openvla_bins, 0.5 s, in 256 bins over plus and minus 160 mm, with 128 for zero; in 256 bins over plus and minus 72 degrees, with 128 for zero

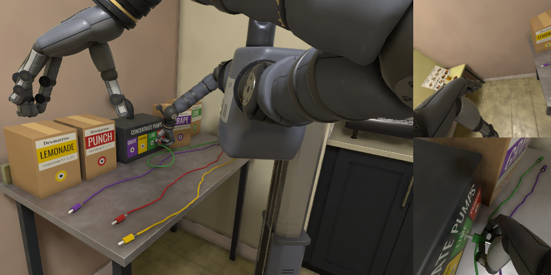R -264 47 1341, -65 76 6, 42 28 86, 4, tips 17 34 106, 18 60 108, 6 45 63, -10 42 56, -22 42 51. L -181 -42 359, -8 95 30, 99 5 10, 96, tips 15 12 123, 21 -106 124, 4 -106 125, -13 -107 122, -28 -104 102. Base. Camera 523, 8 -95 -30

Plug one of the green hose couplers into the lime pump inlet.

121 127 131 128 128 128 0 128 128 128 128 127 127 128 128 128 128 128 128 128 128 128 128 128 128 128 128 128 255 128 128 128 128 128 128 128 128 128 128 128 128 128 128 128 128 128 128
